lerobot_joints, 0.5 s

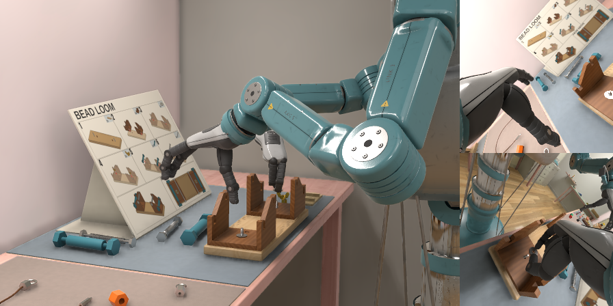R joints 41 28 -51 83 81 -81 -78, 399 -111 67, 0 0 -100, -41 91 0, 7, tips 17 31 107, 18 61 109, 6 45 62. L joints 4 44 -20 129 17 -63 34, 431 240 153, 21 -4 -98, -96 17 -21, 96, tips 15 24 116, 21 -117 118, 4 -118 119. Torso joints 393. Base. Camera -91 1437 471, 36 -92 -19, -93 -36 0
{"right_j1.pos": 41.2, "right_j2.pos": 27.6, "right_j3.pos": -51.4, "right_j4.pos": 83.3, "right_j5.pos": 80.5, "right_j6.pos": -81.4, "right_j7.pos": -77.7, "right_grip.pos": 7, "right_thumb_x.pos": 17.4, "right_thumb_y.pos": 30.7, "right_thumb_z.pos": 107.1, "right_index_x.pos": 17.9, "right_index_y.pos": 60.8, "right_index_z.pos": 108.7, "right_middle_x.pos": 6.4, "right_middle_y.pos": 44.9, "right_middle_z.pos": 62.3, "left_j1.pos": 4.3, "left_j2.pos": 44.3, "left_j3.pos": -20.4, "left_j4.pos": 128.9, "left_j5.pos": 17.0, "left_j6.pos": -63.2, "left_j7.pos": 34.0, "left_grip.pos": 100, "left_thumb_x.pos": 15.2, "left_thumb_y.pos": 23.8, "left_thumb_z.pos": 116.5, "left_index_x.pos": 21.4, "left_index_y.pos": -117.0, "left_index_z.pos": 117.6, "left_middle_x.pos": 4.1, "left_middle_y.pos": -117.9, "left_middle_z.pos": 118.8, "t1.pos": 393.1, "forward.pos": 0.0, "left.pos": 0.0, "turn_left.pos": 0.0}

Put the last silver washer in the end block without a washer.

{"right_j1.pos": 40.9, "right_j2.pos": 27.0, "right_j3.pos": -51.7, "right_j4.pos": 81.7, "right_j5.pos": 80.1, "right_j6.pos": -80.6, "right_j7.pos": -79.0, "right_grip.pos": 0, "right_thumb_x.pos": 17.4, "right_thumb_y.pos": 35.1, "right_thumb_z.pos": 104.7, "right_index_x.pos": 19.0, "right_index_y.pos": 54.7, "right_index_z.pos": 106.0, "right_middle_x.pos": 6.4, "right_middle_y.pos": 45.0, "right_middle_z.pos": 62.2, "left_j1.pos": 4.2, "left_j2.pos": 44.4, "left_j3.pos": -20.4, "left_j4.pos": 128.8, "left_j5.pos": 17.0, "left_j6.pos": -63.2, "left_j7.pos": 34.0, "left_grip.pos": 100, "left_thumb_x.pos": 15.3, "left_thumb_y.pos": 23.9, "left_thumb_z.pos": 116.4, "left_index_x.pos": 21.5, "left_index_y.pos": -117.1, "left_index_z.pos": 117.1, "left_middle_x.pos": 4.2, "left_middle_y.pos": -117.3, "left_middle_z.pos": 118.7, "t1.pos": 393.1, "forward.pos": -0.1, "left.pos": 0.0, "turn_left.pos": 0.0}
